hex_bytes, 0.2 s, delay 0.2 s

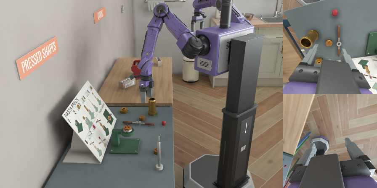R 449 496 2322, 0 100 0, 81 0 59, 94. L 3 715 1499, -1 100 0, -46 -1 -89, 72. Base. Camera 873, -2 42 91, 100 4 0

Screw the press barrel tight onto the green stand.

80080080080080080000081F6C585B8038006953BF800800800
